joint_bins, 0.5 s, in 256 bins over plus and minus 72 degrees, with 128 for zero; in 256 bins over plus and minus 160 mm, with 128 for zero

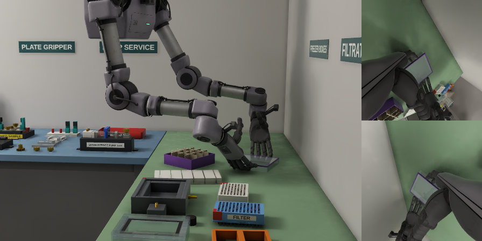R joints 4 -2 84 58 -62 86, 508 -59 954, 34 93 15, 28 5 -96, 96, tips 15 -37 107, 29 132 104, 5 134 104, -19 134 101, -45 125 82. L joints 22 5 60 68 -77 71, 536 90 955, 4 -99 14, -26 13 96, 96, tips 15 38 106, 29 -132 104, 5 -134 105, -19 -135 100, -45 -125 82. Torso joints 639. Base. Camera 778 -1675 1290, -30 94 -16, 95 31 0

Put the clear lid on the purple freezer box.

125 127 143 122 121 139 255 128 128 128 128 128 128 128 128 128 128 128 129 128 128 128 122 129 149 126 123 143 255 128 128 128 128 128 128 128 129 128 128 129 128 128 128 128 128 128 128 128
